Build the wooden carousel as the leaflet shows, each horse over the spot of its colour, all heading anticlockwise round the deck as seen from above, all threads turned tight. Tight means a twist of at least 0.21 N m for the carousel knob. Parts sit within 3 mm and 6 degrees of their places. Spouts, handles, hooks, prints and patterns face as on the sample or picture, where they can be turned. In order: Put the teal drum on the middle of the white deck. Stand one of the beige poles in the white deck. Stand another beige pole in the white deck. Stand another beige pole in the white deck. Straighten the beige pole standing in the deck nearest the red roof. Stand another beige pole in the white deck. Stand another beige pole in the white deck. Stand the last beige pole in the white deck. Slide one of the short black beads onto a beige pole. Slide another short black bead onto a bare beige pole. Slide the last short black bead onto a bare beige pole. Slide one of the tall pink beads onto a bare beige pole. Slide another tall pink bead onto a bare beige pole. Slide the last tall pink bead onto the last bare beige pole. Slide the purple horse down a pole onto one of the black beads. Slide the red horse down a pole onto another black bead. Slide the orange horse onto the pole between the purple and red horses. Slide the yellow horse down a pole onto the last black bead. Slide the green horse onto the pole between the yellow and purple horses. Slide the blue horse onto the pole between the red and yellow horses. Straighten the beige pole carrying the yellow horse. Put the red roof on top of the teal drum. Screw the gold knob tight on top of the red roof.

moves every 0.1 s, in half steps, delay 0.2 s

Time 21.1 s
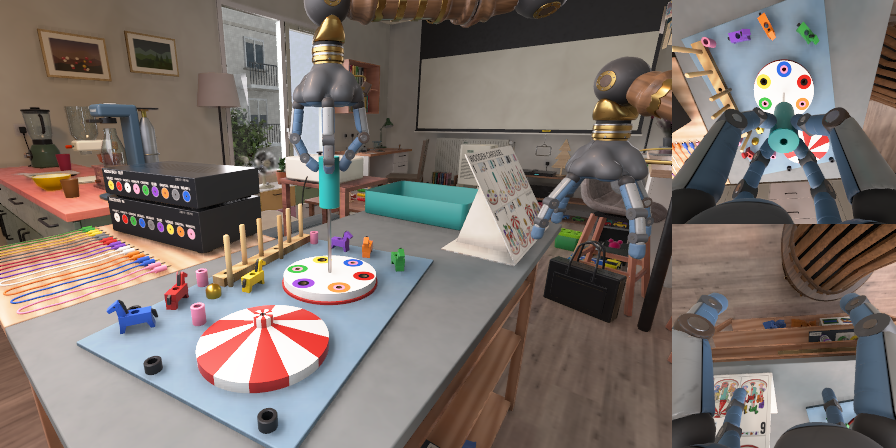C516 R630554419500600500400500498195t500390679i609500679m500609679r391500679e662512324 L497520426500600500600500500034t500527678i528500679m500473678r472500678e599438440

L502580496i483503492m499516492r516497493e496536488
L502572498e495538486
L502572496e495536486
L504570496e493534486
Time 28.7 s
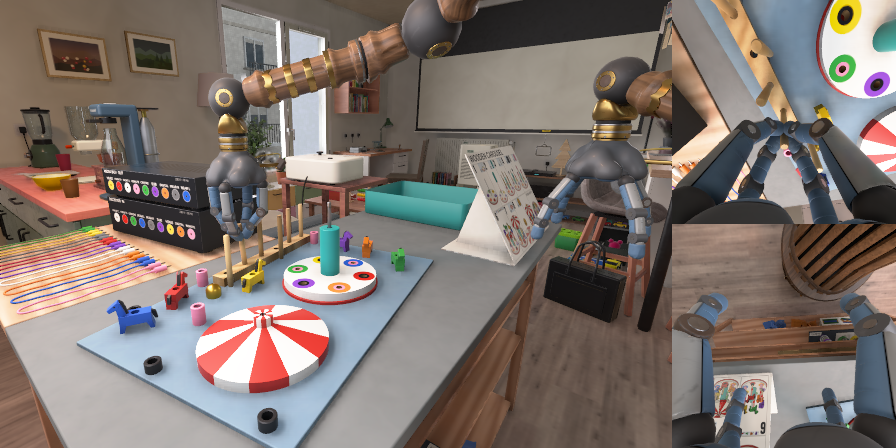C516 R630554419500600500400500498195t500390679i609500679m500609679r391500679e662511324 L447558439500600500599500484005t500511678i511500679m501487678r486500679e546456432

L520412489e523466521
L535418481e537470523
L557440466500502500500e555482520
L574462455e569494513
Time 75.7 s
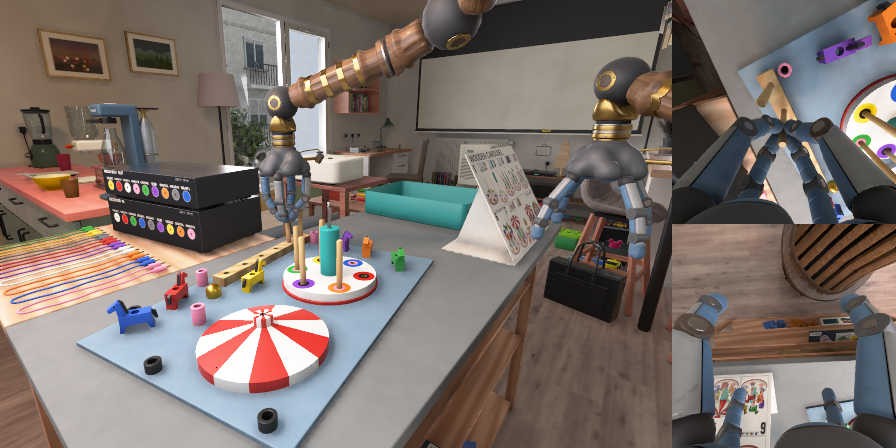C516 R630554419500600500400500498195t500390679i609500679m500609679r391500679e662511324 L468560478500600500599500484009t500513680i516500680m500485680r487500680e557452436

Lt500478484i467500475m500533475r533500474
L502486498m500532477r532500476
L502466496
L502442498
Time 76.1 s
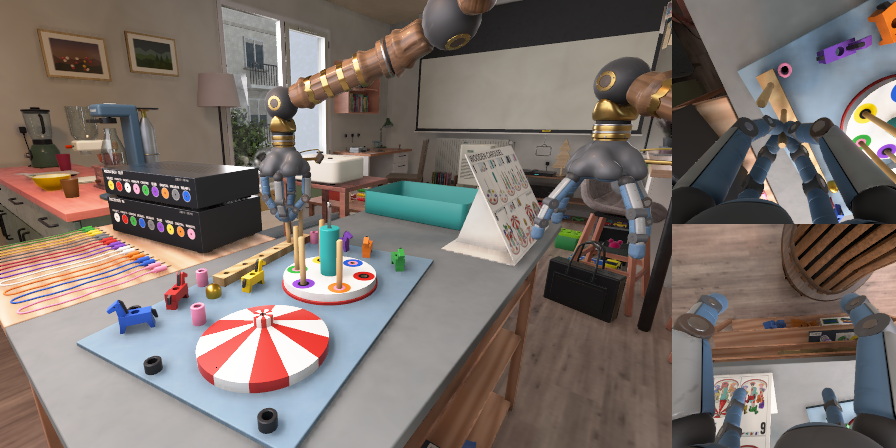C516 R630554419500600500400500498195t500390679i609500679m500609679r391500679e662511324 L468560478500600500599500484005t500511678i514500678m500486678r489500678e557452436

L504420498e515462519
L515416485
L537432465
L558462446
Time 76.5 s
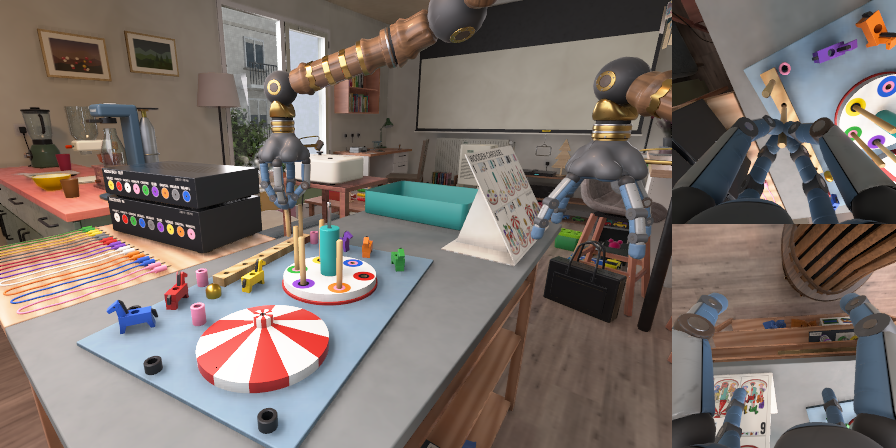C516 R630554419500600500400500498195t500390679i609500679m500609679r391500679e662511324 L468549478500600500599500484005t500511677i514500678m500486678r489500678e560447439

L574496433e582508499
L579518427e584516491
L579524423e581520485
L579524423e579518483
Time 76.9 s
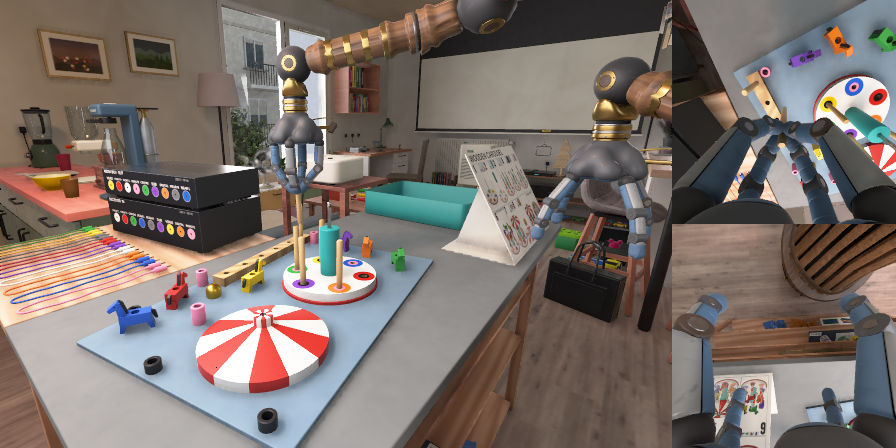C516 R630554419500600500400500498195t500390679i609500679m500609679r391500679e662512324 L479540468500600501599500484005t500511677i514500678m500486678r489500678e577444441

L579524425
L579522427
L577524427
L564526440
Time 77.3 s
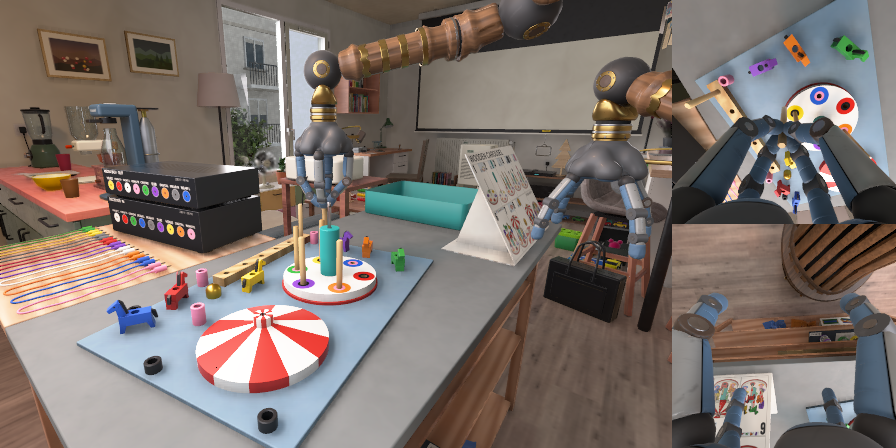C516 R630554419500600500400500498195t500390679i609500679m500609679r391500679e662512324 L496545452500600501599501484005t500511677i514500678m500486678r489500678e596448437

L541530462
L519524481
L508512492
hold
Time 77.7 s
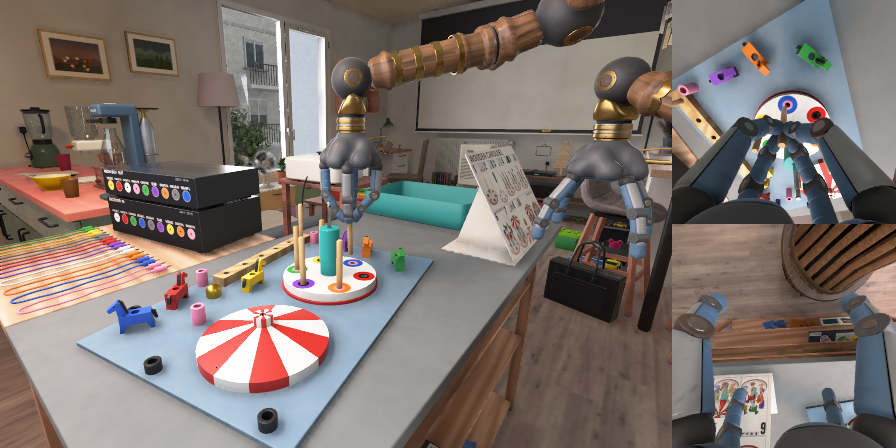C516 R630554419500600500400500498195t500390679i609500679m500609679r391500679e662512324 L508550440499600501599501484005t500511677i514500678m500486678r489500678e609453432

hold
hold
L502500498
L500504498t500480487i468499476m501532477r531499477e494496504
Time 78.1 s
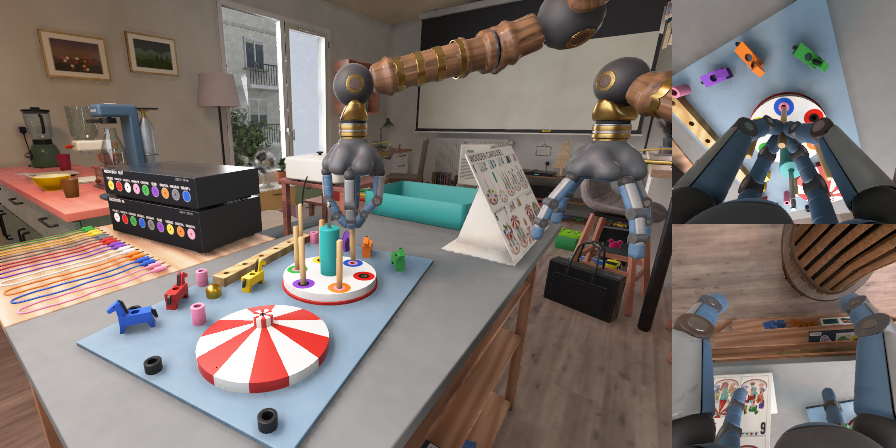C516 R630554419500600500400500498195t500390679i609500679m500609679r391500679e662512324 L510553439500600500599500484005t500511677i514500678m500486678r489500678e609453431

L500508498
L502508500
L502508500
L502506498
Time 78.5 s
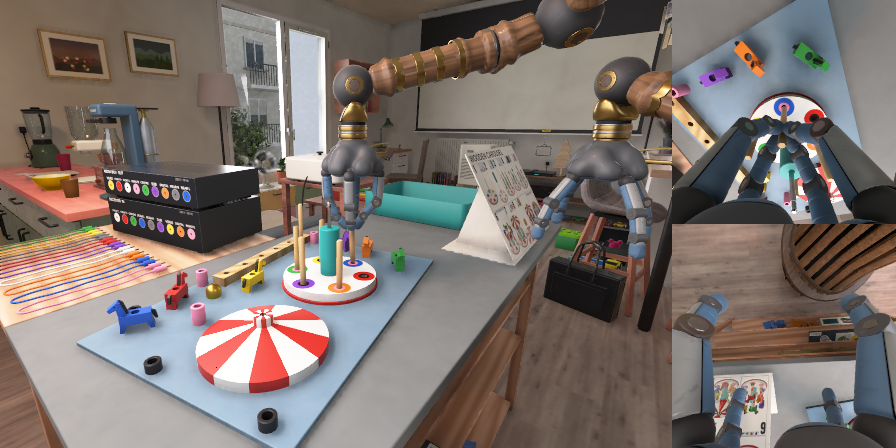C516 R630554419500600500400500498195t500390679i609500679m500609679r391500679e662512324 L509554439500600500599500484005t500511678i514500678m500486678r489500678e609453432

L502504498
hold
L502502498
hold
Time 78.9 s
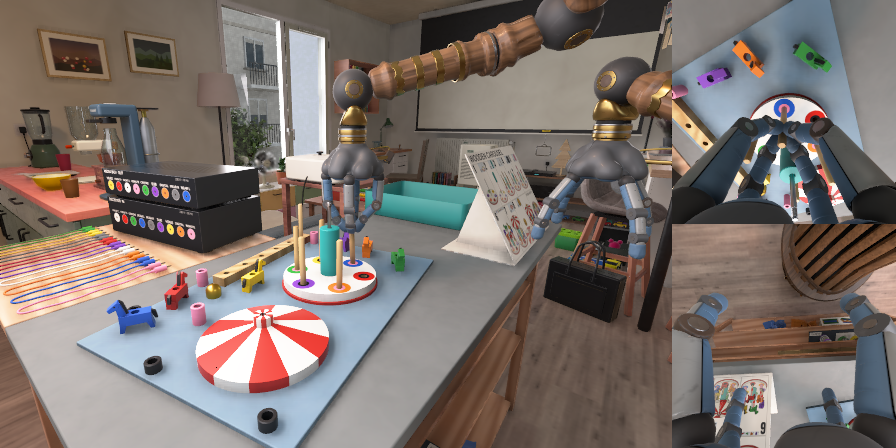C516 R630554419500600500400500498195t500390679i609500679m500609679r391500679e662512324 L509556439500600500599500484005t500511678i514500678m500487678r489500678e608454431

hold
L504510498
L506518496
L508524496
L508524498
L506518498
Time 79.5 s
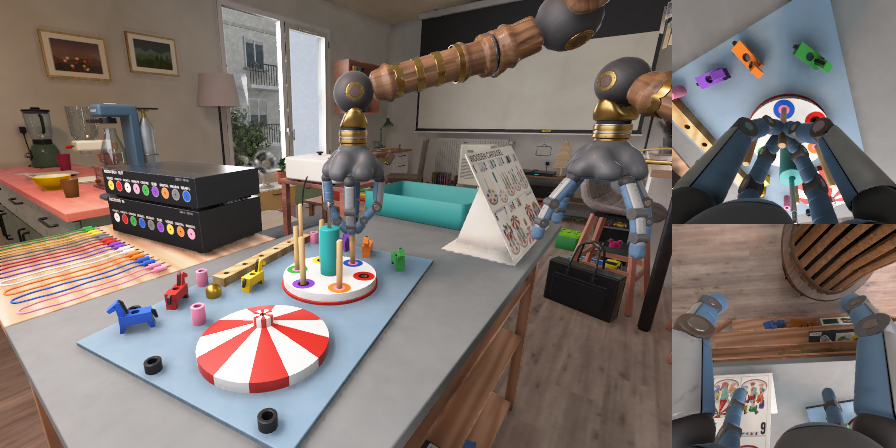C516 R630554419500600500400500498195t500390679i609500679m500609679r391500679e662512324 L510557439500600500599500484005t500511678i514500678m500487678r489500678e609455431

hold
Lt500479485m500531477r531500476
hold
Lt500484490i475500484m500524484r525500483
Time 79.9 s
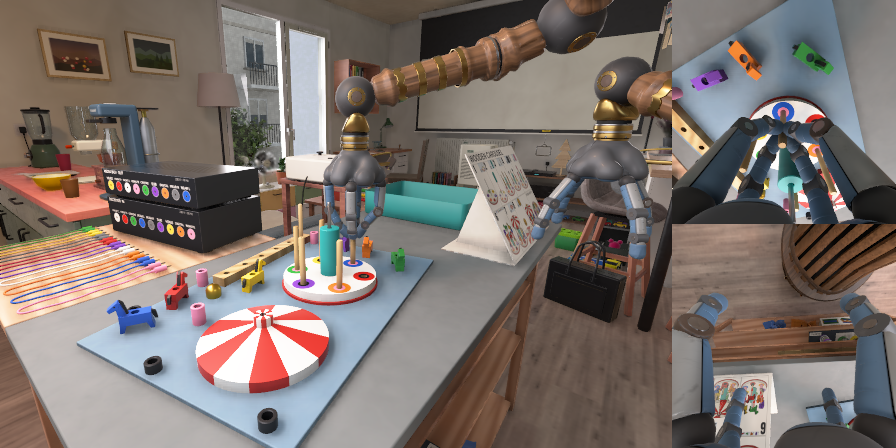C516 R630554419500600500400500498195t500390679i609500679m500609679r391500679e662512324 L510559439500600500599500484005t500511677i514500678m500486678r489500678e609456430

L502508498t500494497i491500495m500509495r509500495
L502506498t500501500i501500500m500499500r499500500
L502504498t500501500i501500500m500499500r499500500
L502502498t500502500i501500500m500499500r498500500
L502496498t500502500i501500500m500499500r498500500
L504490496t500506500i505500500m500495500r493500500
L504474496t500509500i509500499m500490500r490500500
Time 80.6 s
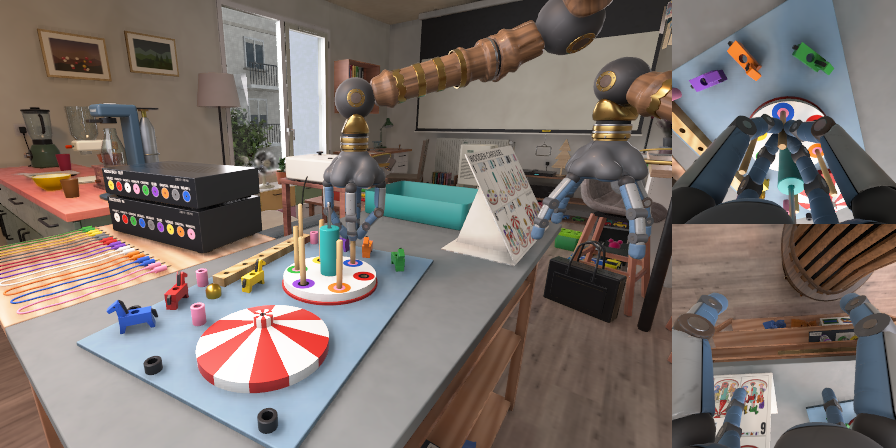C516 R630554419500600500400500498195t500390679i609500679m500609679r391500679e662512324 L510560439500600500599500484010t500514678i516500679m500484678r487500678e609456430

L502456498i508500500m500492501
L496432504t500505501i504500501m500496501e503466516
L491420514e497456522
L472440541e473466525
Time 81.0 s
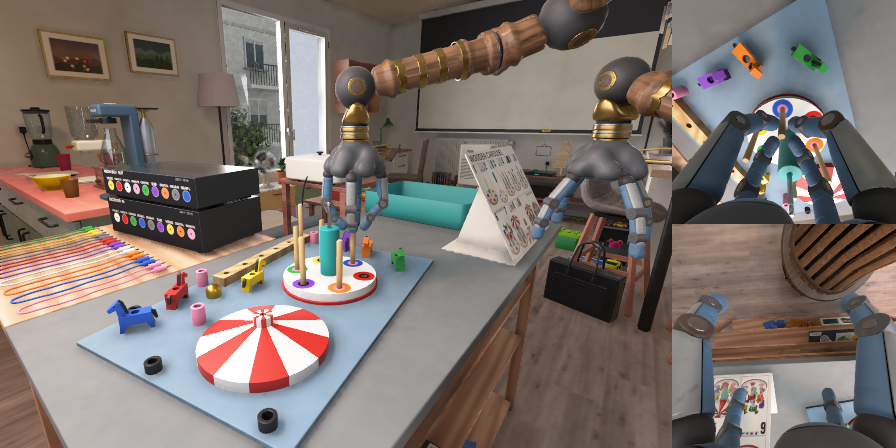C516 R630554419500600500400500498195t500390679i609500679m500609679r391500679e662512324 L510553439500600500599500484027t500522678i524500678m500476679r478500678e610454431

L452470568e447482526
L443492584e431490525
L441504588e427494521
L441506586e423498517
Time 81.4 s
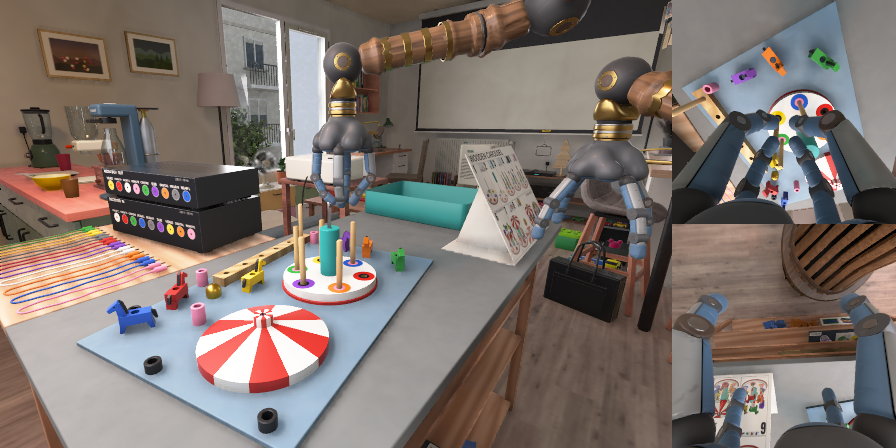C516 R630554419500600500400500498195t500390679i609500679m500609679r391500679e662512324 L503542450500600500599500484028t500524679i524500679m500476679r476500678e604447436

L441506584e418500513
L443506586e414498511
L443508586e410498507
L443508584e404498504
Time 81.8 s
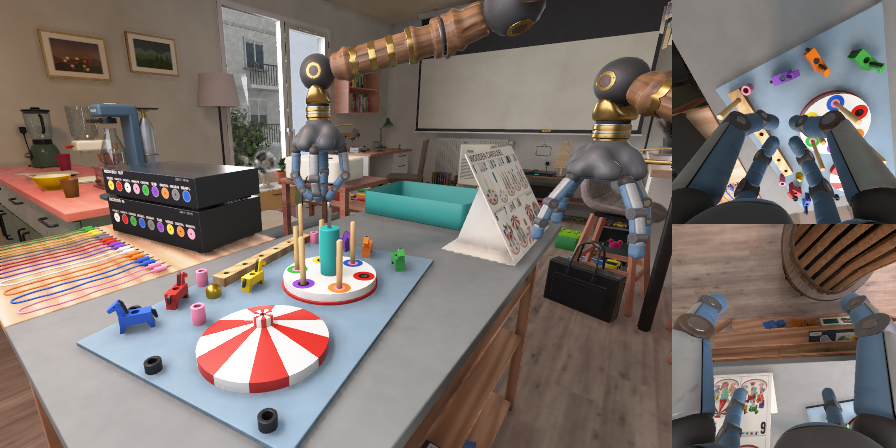C516 R630554419500600500400500498195t500390679i609500679m500609679r391500679e662511324 L489544469501600499599499484028t500523679i524500679m500476679r476500678e587446440

L447512578
L462518557
L479522533
L497514514
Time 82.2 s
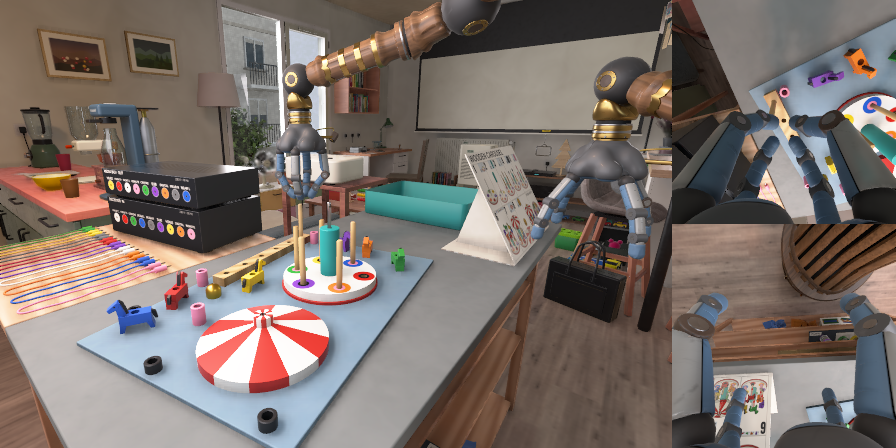C516 R630554419500600500400500498195t500390679i609500679m500609679r391500679e662511324 L478546486501600499599499484028t500523679i524500679m500476679r476500678e567445441

hold
L504498498
hold
hold
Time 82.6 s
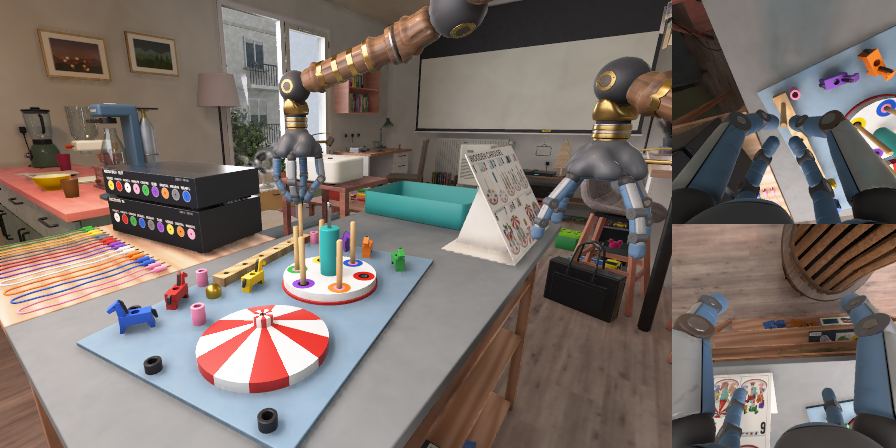C516 R630554419500600500400500498195t500390679i609500679m500609679r391500679e662511324 L475549490500600500599500484028t500523679i524500679m500476679r476500678e560446439

hold
hold
L502498498
L502498498
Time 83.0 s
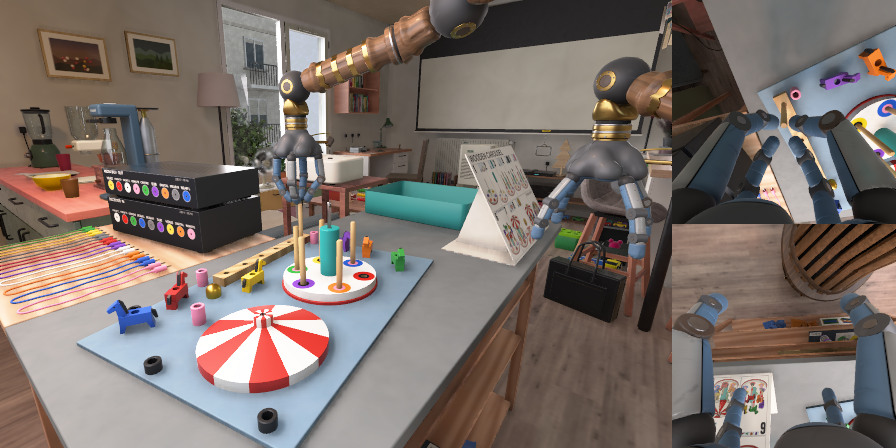C516 R630554419500600500400500498195t500390679i609500679m500609679r391500679e662512324 L475550490500600500599500484028t500523679i524500679m500476679r476500678e560446439

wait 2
L502510496
L500522496
L500532496
L502536496
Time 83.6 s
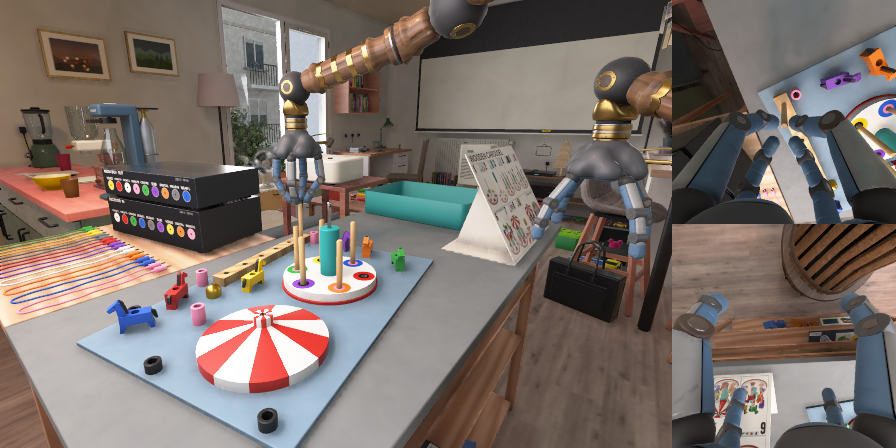C516 R630554419500600500400500498195t500390679i609500679m500609679r391500679e662512324 L475551490500600500599500484028t500523679i524500679m500476679r476500678e560447439

L502530498
L504520498
L504508498
hold
